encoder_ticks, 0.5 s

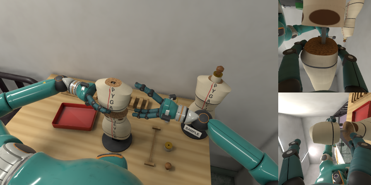R joints 61 67 -41 126 150 -22 116, 378 5 322, 3 100 2, 1 2 -100, 126, tips 0 -75 146, 12 74 146, -12 74 146. L joints 41 76 -27 117 -13 48 6, 384 112 285, -4 -100 1, 100 -4 1, 87, tips 0 40 154, 12 -55 151, -12 -74 147. Torso joints 467. Base. Camera -83 -126 834, 69 19 -70, 31 -95 5
2743,2814,1579,3487,3750,1796,3371,126,0,-75,146,12,74,146,-12,74,146,2518,2918,1741,3379,1895,2590,2120,87,0,40,154,12,-55,151,-12,-74,147,467,0,0,2048

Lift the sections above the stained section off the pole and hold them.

2808,2765,1509,3485,3664,1859,3440,126,0,-75,146,12,74,146,-12,74,146,2517,2918,1740,3379,1895,2590,2120,73,0,28,154,12,-38,152,-12,-74,147,467,0,0,2048
